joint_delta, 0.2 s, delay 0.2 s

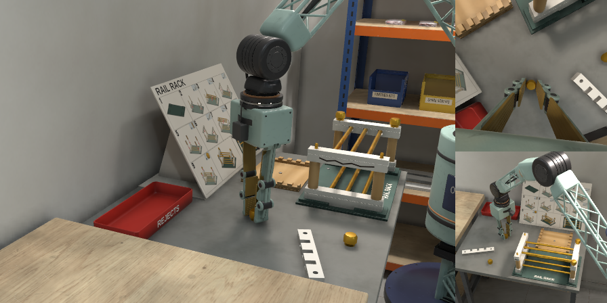R joints 14 47 85 0 48 0, 892 -210 829, 0 0 -100, 24 97 0, 32. Torso joints 14. Base. Camera 1700 452 1316, -69 -65 -32, -69 72 3

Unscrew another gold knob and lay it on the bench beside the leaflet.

R500498499500504500511 B500500500
